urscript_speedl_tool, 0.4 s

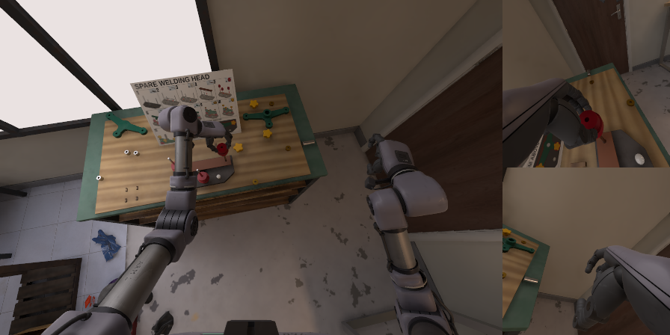R 380 542 252, 7 94 34, 19 -34 92, 31, tips 15 15 109, 24 78 110, 5 43 74, -11 40 66, -27 38 59. L -119 672 350, 12 98 -17, -90 4 -44, 31, tips 14 -23 124, 22 -69 126, 5 -69 125, -12 -43 56, -28 -39 51. Base. Head 0 69. Camera 854, 0 93 36, 100 0 0

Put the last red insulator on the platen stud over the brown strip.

speedl(in_tool([0.000, 0.000, 0.000, 0.00, 0.00, 0.00]), a=5) # right
rq_move(173) # right
set_thumb([0.000, 0.000, 0.000]) # right
set_index([0.000, 0.000, 0.000]) # right
set_middle([0.000, 0.000, 0.000]) # right
set_ring([0.000, 0.000, 0.000]) # right
set_little([0.000, 0.000, 0.000]) # right
speedl(in_tool([-0.021, 0.003, 0.090, 0.00, 0.00, 0.00]), a=5) # left
rq_move(211) # left
set_thumb([0.000, 0.000, 0.000]) # left
set_index([0.000, 0.000, 0.000]) # left
set_middle([0.000, 0.000, 0.000]) # left
set_ring([0.000, 0.000, 0.000]) # left
set_little([0.000, 0.000, 0.000]) # left
set_base([0.000, 0.000, 0.000])
set_head([0.00, 0.00])
